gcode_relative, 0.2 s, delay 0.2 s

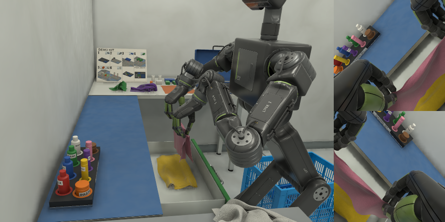R 339 -97 922, -14 -3 -99, 96 24 -14, 0, tips 16 43 122, 21 57 125, 4 57 124, -13 53 121, -28 55 109. L 340 67 920, -11 3 -99, -96 24 12, 0, tips 15 -42 123, 20 -56 125, 4 -56 124, -13 -51 122, -28 -53 110. Base. Camera 590 987 1321, -18 -93 -32, -98 17 5

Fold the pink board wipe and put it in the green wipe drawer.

T1 G91 G1 X-7.8 Y0.0 Z-11.1
T2 G91 G1 X-8.1 Y-0.3 Z-10.3
